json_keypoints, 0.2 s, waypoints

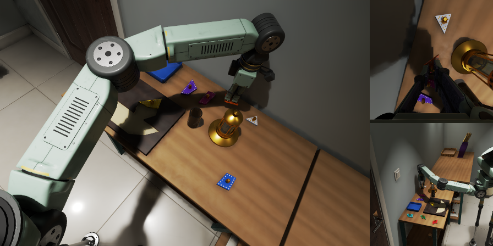R 749 -360 75, 0 0 -100, -100 5 0, 10. Base. Camera 304 -237 603, 48 2 -88, 23 -97 10
{"arm": {"points": [749.6, -360.4, 195.4, 764.2, -361.1, 75.3, 733.9, -359.7, 75.4]}, "base": [0.0, 0.0, 0.000]}

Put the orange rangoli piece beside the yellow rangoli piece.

{"arm": {"points": [749.7, -360.2, 195.1, 762.3, -361.1, 75.0, 736.3, -359.7, 75.1]}, "base": [0.0, -0.3, 0.000]}
